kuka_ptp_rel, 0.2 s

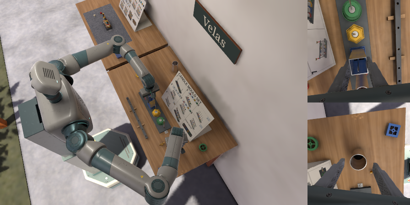R joints 96 61 -118 110 85 -68 -25, 537 -384 982, 0 0 -100, -96 27 0, 78. L joints 78 18 -96 100 77 -82 -6, 549 12 958, -1 -1 -100, -100 0 1, 41. Torso joints 841. Base. Camera 324 -675 2335, 15 43 -89, 90 -44 -6

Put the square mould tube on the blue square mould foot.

R: PTP_REL {A1 -0.91, A2 -0.40, A3 -0.08, A4 -0.46, A5 -0.56, A6 0.74, A7 0.18}
L: PTP_REL {A1 0.35, A2 0.01, A3 0.22, A4 0.17, A5 0.41, A6 -0.35, A7 0.05}
L: GRIP(54.0)
